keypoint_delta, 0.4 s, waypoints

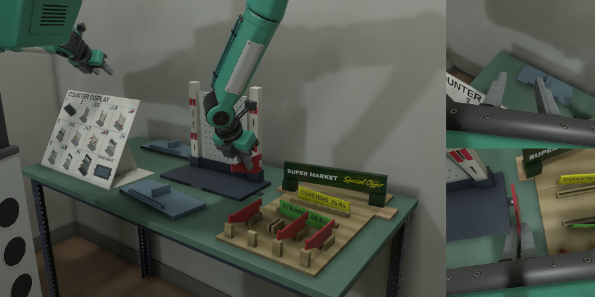R 59 364 1058, 35 84 42, 78 -1 -63, 3. L -423 143 1452, 24 51 83, 96 1 -29, 42. Base. Camera 478, -1 29 96, 100 2 0

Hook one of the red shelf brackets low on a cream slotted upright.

R480506583503500499496500504 B500500500
